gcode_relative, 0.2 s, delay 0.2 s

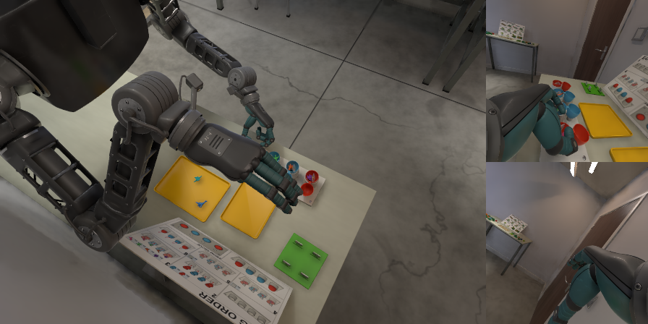R 587 -119 521, 50 1 -87, 87 0 50, 96, tips 15 -12 123, 21 106 124, 4 106 125, -13 107 122. L 392 138 89, 11 -73 -68, -99 -14 -1, 17, tips 17 -24 106, 17 -69 108, 7 -43 74, -10 -41 66. Base. Camera 691 -287 995, -29 35 -89, 84 53 -7

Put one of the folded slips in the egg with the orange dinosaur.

T2 G91 G1 X0.1 Y-0.1 Z2.1 A0.0 B0.0 C0.0 S17.5
